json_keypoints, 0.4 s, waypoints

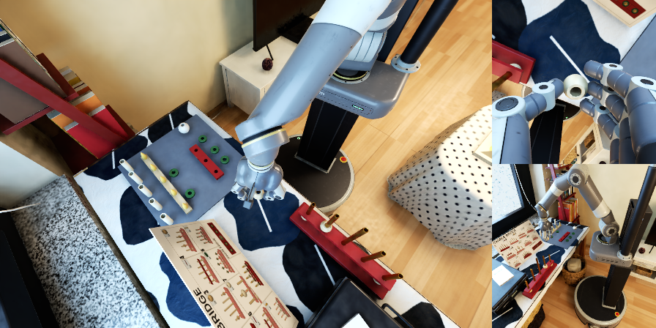R 568 -34 209, 1 -1 -100, 21 -98 1, 30, tips 0 -26 176, 30 22 177, 0 28 179, -30 20 177. Base. Camera 792 99 831, -39 -30 -87, -55 83 -4
{"arm": {"points": [567.4, -33.1, 328.6, 563.2, -9.6, 208.3, 573.6, -58.8, 208.9], "thumb": [0.0, -25.7, 175.7], "index": [30.3, 21.6, 177.1], "middle": [0.0, 27.8, 178.7], "ring": [-30.3, 20.3, 176.7]}, "base": [0.0, 0.0, 0.000]}

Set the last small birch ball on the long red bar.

{"arm": {"points": [555.4, 103.1, 368.9, 547.5, 117.7, 248.8, 563.5, 86.3, 249.0], "thumb": [0.0, -20.8, 174.3], "index": [30.3, 22.0, 177.2], "middle": [0.0, 19.8, 176.7], "ring": [-30.3, 20.4, 176.7]}, "base": [0.1, 0.0, 0.000]}
